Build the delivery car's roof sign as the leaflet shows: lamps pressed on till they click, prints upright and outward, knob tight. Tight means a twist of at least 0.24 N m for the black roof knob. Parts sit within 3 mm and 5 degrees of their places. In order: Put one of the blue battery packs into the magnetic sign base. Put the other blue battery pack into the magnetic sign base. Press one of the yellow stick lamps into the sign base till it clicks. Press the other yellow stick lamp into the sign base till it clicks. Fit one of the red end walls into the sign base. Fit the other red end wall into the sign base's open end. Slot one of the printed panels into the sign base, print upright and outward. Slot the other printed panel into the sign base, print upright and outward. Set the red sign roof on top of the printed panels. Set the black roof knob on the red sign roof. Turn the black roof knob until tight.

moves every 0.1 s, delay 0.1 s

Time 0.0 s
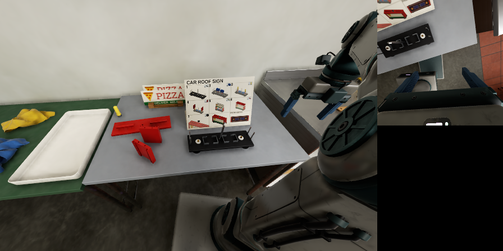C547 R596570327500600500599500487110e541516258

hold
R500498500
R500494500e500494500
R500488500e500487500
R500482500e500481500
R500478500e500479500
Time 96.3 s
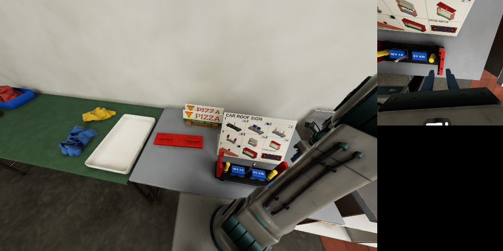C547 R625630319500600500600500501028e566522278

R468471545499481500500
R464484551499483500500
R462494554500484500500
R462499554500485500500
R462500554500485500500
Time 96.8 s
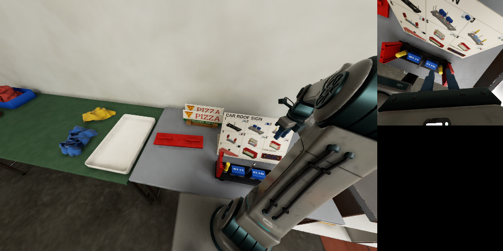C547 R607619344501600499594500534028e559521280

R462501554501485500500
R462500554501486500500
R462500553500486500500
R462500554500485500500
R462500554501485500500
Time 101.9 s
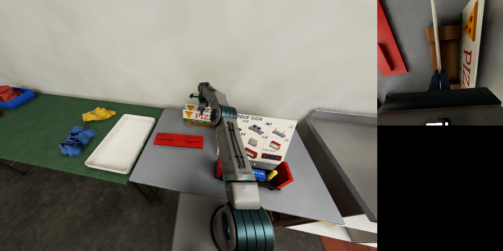C547 R526664436500600501520499598003e537590350

R498471494
R494471487
R487472474
R481475461
R477476452
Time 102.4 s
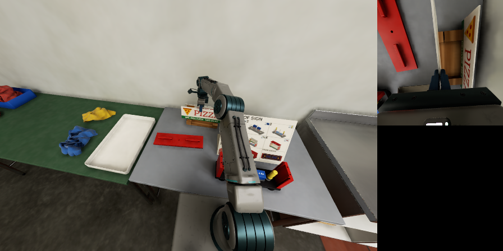C547 R521651429500600501520499598003e537575345

R474475448
R474474445
R476473444
R483473442
R490474441
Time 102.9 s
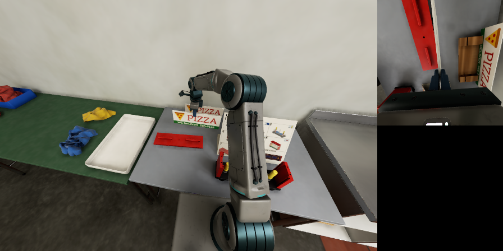C547 R508636397500600502521498598003e536541321

R502476440
R512477441498500500500
R523480443
R532482446
R538484449
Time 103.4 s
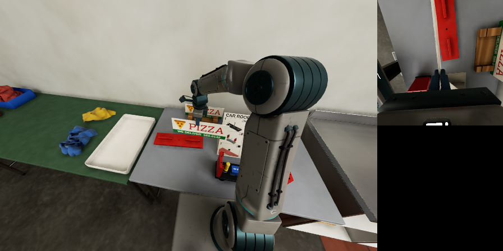C547 R514626369500600501521499598003e539526298

R540485451
R542487452
R544489453
R547492456
R549496460499499499500
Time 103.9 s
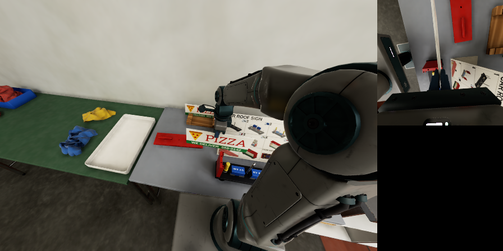C547 R536619343500600501521499598003e539517268

R550500464
R550503467
R550506471499500500500
R551508474
R552510476
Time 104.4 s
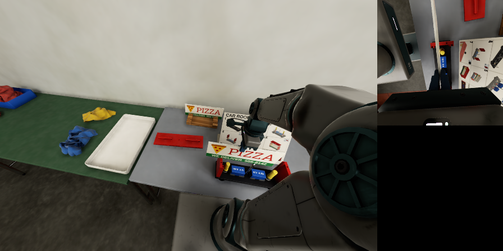C547 R562621324500600500520500598003e536516253

R551511477
R542509481
R531506487
R518503494
R507501498
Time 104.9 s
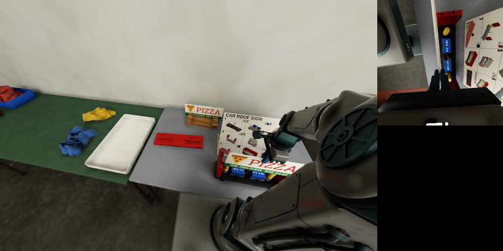C547 R582626314500600500520500598003e539516256

hold
hold
hold
R498500501
R495502501
R494502501
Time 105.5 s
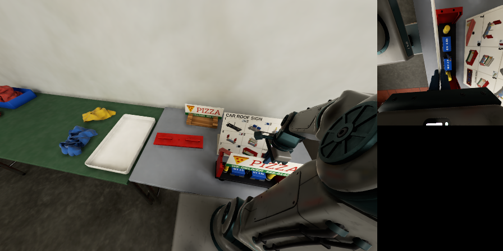C547 R583626314500600500520500598003e539516256

R495502501
R498503501
R500504500
R500504500
R500504500
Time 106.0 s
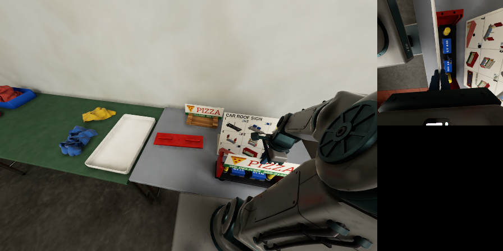C547 R581628314500600499520501598003e540516257

R500505500
R500505500
R500505500
R500504500
hold
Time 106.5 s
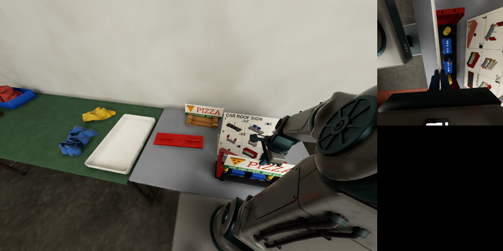C547 R581631314500600499520501598003e541516259

hold
hold
R500508500
R500518500
R500525500
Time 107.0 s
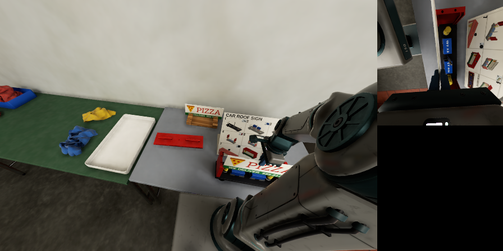C547 R581634314500600500520500598003e543516262

R500527500
R500528500
R500529500
R500529500
R500528500
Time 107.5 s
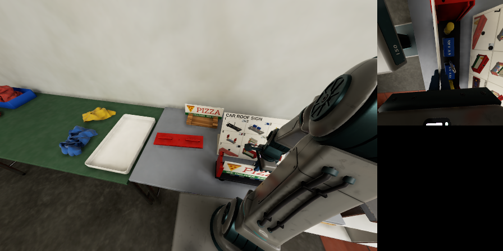C547 R581648314500600499520501598003e549518272

R500524500
R500519500
R500513500
R500507500
R500503500
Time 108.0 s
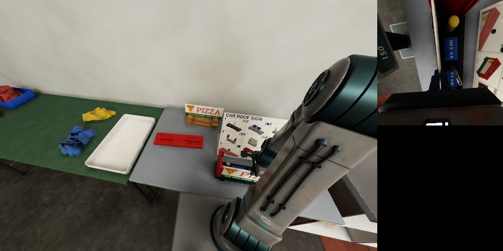C547 R581660314500600499520500598003e557522284

hold
R500501500500500500500
hold
R500500500
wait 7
R500499500500500500523
R500500500
hold
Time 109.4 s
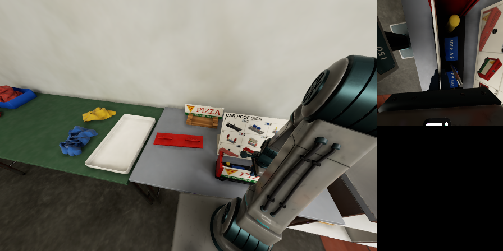C547 R581660314500600499520501598026e557522284

hold
hold
R500494500
R500485500
R498476498
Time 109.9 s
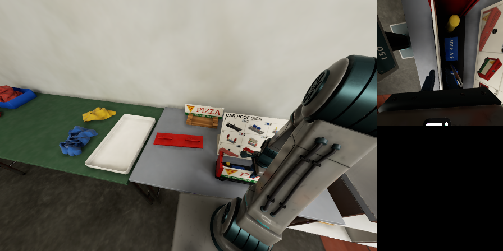C547 R581659314500600499520501598026e555521281

R493471494
R484475500
R474483512500500500504
R464492527
R458500539500500501500
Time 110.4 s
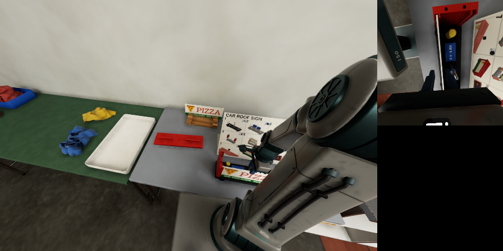C547 R574647315500600500520500598030e547517271

R454503544
R453504546501500501500
R453504547
R453504547
R457504550
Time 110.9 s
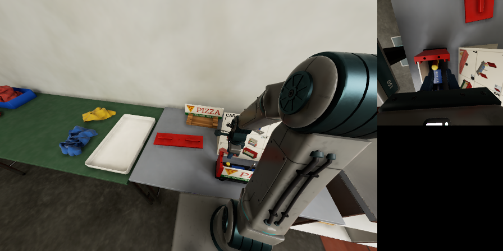C547 R551648338500600500520500598030e544520284

R463504554501499500500
R473505559
R482505563
R493504564501500501500
R503504564
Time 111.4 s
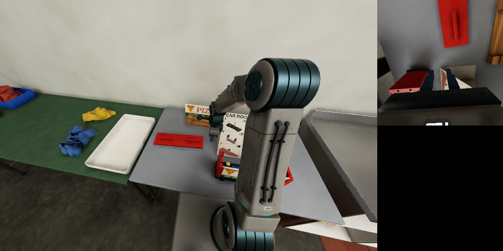C547 R534650368500600500519500598030e540529305

R511504564
R516504564
R519503564
R520503564
R519504563
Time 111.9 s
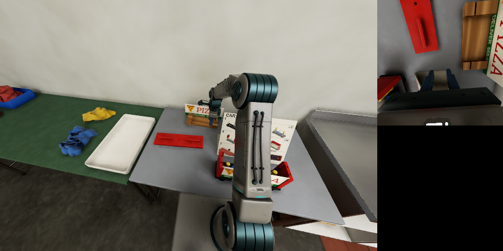C547 R539652402500600500519500598030e544547327

R518504561501499500500
R516503550
R512502535
R507501520
hold
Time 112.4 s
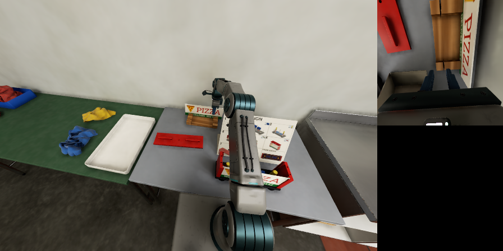C547 R548654431499600501519499598030e546576345

R501500502501500500500
hold
hold
B505500500
B518500500
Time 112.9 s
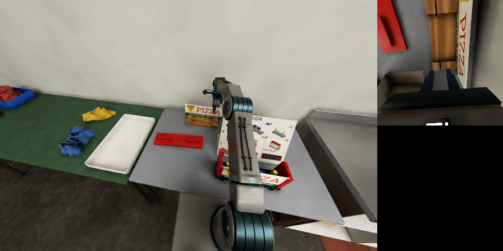C547 R548654432499600501519499598030e547576346

B534500500
B542500500
B540500500
B529500500
hold
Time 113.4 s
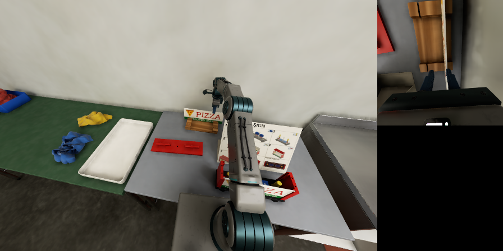C547 R548655432499600501519499598030e547576345

hold
hold
hold
hold
hold
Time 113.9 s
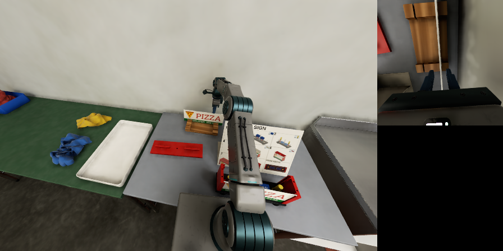C547 R548654432499600502519499598030e547576345

R500499499
hold
hold
R499500500
R492500501
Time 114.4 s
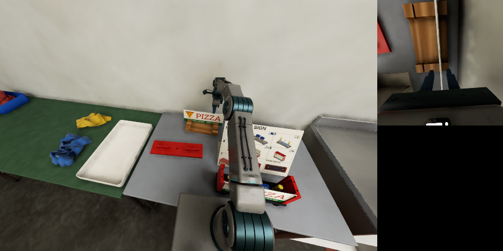C547 R548654432499600502519499598030e547576345

R483501503
R472502506500501500500
R465503507
R468507507499501500500
R476511505
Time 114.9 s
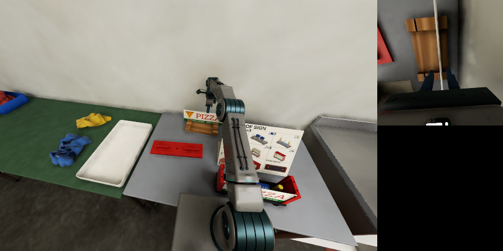C547 R534656435500600501520499598030e539582348

R487517503
R495520501
R499518500
R500514500
hold
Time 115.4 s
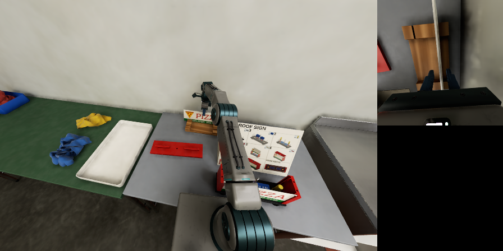C547 R530664436499600501520499598030e537588349

R501501500
R501500500500500500470
R500500500
hold
hold
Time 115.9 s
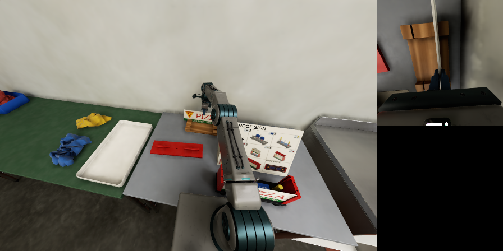C547 R530665436500600501520499598003e537589350

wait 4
R499500499
hold
hold
hold
R500490499
R500478498
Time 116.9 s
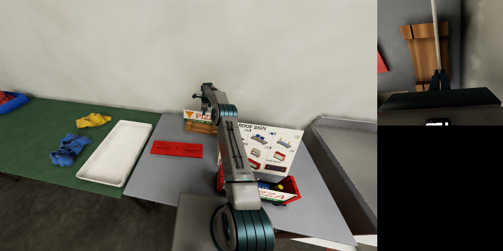C547 R530665436500600501520499598003e537588349

R501464494
R501455487
R501447477
R502445470
R502444466
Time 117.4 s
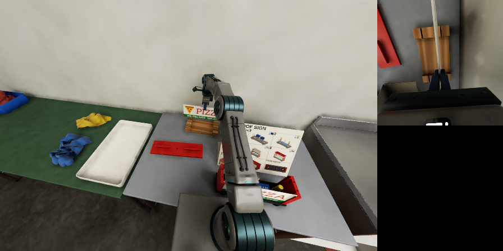C547 R530646431499600501520499598003e538572343

R503443466
R503443466
R503444466
R504445465500503499500
R505446464500507500500
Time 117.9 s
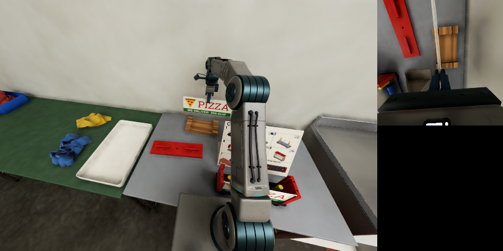C547 R531616413499600501520499598003e540545325

R509451461500514500500
R514458459499522500500
R517471461499529500500
R518483465499533500500
R519493470499535500500
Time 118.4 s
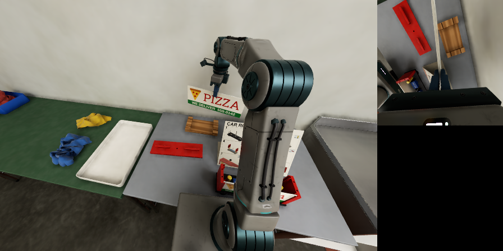C547 R536593392500600501550499587003e540528303

R519498473499535500500
R519499474500535500500
R518499475500535500500
R518499474500534500500
R518500474499534500500
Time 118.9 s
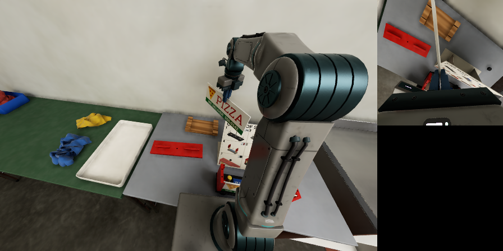C547 R546591377501600501593499538003e541522289

R518499474499534500500
R518499474500535500500
R518499474500535500500
R518499474500534500500
R518499475500534500500
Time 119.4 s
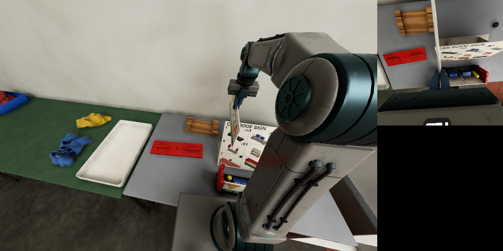C547 R556591363501600500596499474003e541518277

R518499475500534500500
R518499474500534501500
R518499474500535501500
R518499474499535500500
R517500474499534500500
